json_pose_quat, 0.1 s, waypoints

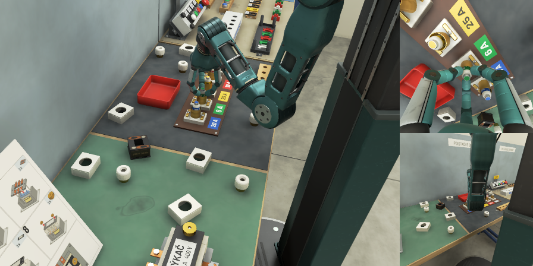R 258 -292 65, -1 0 -100, -2 100 0, 18, tips 0 -17 152, 16 9 152, -15 9 152. Base. Camera 423 771 749, -12 -77 -62, -99 10 8
{"arm": {"position": [0.258, -0.292, 0.065], "rotation": [0.003, 0.011, -1.000, 0.000], "gripper": 0.018, "thumb": [0.000, -0.017, 0.152], "index": [0.016, 0.009, 0.152], "middle": [-0.015, 0.009, 0.152]}, "base": [0.000, 0.000, 0.000]}

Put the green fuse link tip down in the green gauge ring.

{"arm": {"rotation": [0.000, 0.008, -1.000, 0.003], "gripper": 0.023, "thumb": [0.000, -0.019, 0.152], "index": [0.018, 0.010, 0.152], "middle": [-0.017, 0.010, 0.152]}}
